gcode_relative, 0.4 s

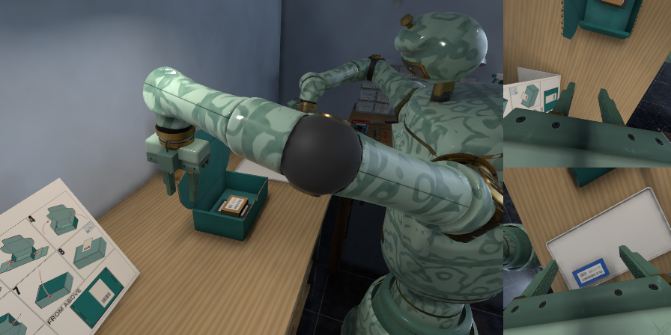R 451 -247 111, 12 34 -93, 96 -27 2, 108. L 606 272 224, 7 -5 -100, -100 3 -7, 42. Base. Camera 310 728 576, 26 -83 -49, -95 -30 -1

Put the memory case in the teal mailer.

T1 G91 G1 X-17.3 Y-31.5 Z-3.1 A-0.1 B0.2 C9.4 S108.0
T2 G91 G1 X-0.1 Y0.0 Z0.3
